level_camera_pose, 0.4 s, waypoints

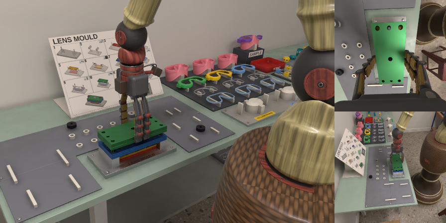R -81 484 823, 1 100 0, 61 0 -80, 84. Base. Camera 573, 2 46 89, 100 -4 0
R480621456501600500561500420084 B500500500

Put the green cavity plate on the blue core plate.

R480624456501600500561499420069
